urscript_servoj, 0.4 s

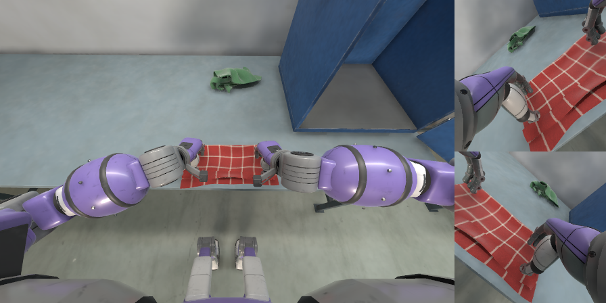R joints 67 54 -88 138 9 -79 81, 349 -116 840, 0 0 -100, 99 14 0, 50, tips 15 14 125, 21 77 125, 4 81 125, -12 80 122. L joints 44 46 -61 136 8 -83 63, 359 100 841, 0 -1 -100, -99 15 0, 47, tips 15 -17 124, 21 -77 125, 4 -81 125, -13 -79 121. Torso joints 454. Base. Head 0 62. Camera 140 0 1321, 47 0 -88, 0 -100 0
servoj([1.1686, 0.9456, -1.5301, 2.4100, 0.1599, -1.3849, 1.4133]) # right
rq_move(121) # right
set_thumb([0.015, 0.014, 0.125]) # right
set_index([0.021, 0.077, 0.125]) # right
set_middle([0.004, 0.081, 0.125]) # right
set_ring([-0.012, 0.080, 0.122]) # right
servoj([0.7686, 0.8057, -1.0563, 2.3741, 0.1388, -1.4469, 1.0945]) # left
rq_move(129) # left
set_thumb([0.015, -0.017, 0.124]) # left
set_index([0.021, -0.077, 0.125]) # left
set_middle([0.004, -0.081, 0.125]) # left
set_ring([-0.013, -0.079, 0.121]) # left
set_torso([0.454])
set_base([0.000, 0.000, 0.0000])
set_head([-0.0006, 1.0834])

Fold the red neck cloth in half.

servoj([1.2378, 0.9930, -1.4851, 2.2838, 0.2786, -1.2716, 1.3897]) # right
rq_move(165) # right
set_thumb([0.015, 0.023, 0.125]) # right
set_index([0.021, 0.070, 0.125]) # right
set_middle([0.004, 0.070, 0.125]) # right
set_ring([-0.012, 0.070, 0.122]) # right
servoj([0.8183, 0.8013, -0.9880, 2.2596, 0.2231, -1.4094, 1.0852]) # left
rq_move(165) # left
set_thumb([0.015, -0.021, 0.124]) # left
set_index([0.021, -0.070, 0.125]) # left
set_middle([0.004, -0.071, 0.125]) # left
set_ring([-0.013, -0.070, 0.122]) # left
set_torso([0.455])
set_head([0.0001, 1.0820])
